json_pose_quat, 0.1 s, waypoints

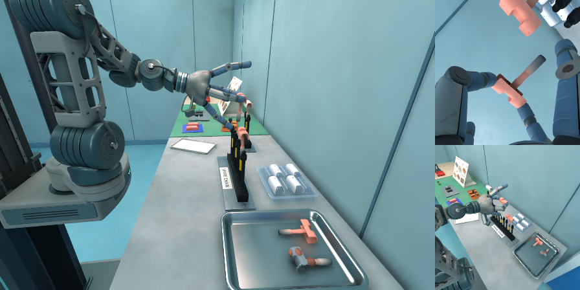R 559 44 319, 97 -5 -25, 5 100 0, 52, tips 0 -35 157, 100 0 155, 0 36 157, -97 0 156. Base. Camera 418 -592 435, 11 91 -40, 99 -12 0
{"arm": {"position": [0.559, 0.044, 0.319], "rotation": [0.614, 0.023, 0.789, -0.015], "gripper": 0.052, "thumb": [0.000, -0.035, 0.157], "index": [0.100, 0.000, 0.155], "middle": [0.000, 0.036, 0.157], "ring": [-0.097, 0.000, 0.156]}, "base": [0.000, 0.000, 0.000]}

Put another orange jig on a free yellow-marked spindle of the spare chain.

{"arm": {"position": [0.558, 0.061, 0.296], "rotation": [0.643, 0.020, 0.766, -0.018], "gripper": 0.038, "thumb": [0.000, -0.022, 0.152], "middle": [0.000, 0.014, 0.149]}, "base": [0.001, 0.000, 0.000]}
